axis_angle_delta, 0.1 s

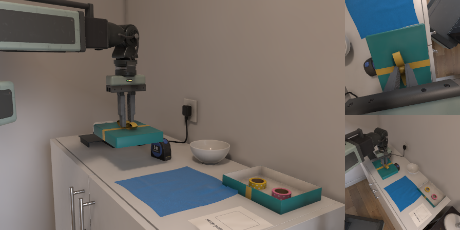R 277 540 134, 0 1 -100, -70 -71 0, 16. Camera 638 -398 330, -22 96 -17, 97 23 0

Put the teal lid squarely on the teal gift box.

position: 5.3 -1.7 0.0; rotation: 0.85 -0.53 0.00 0.7; gripper: 1.2
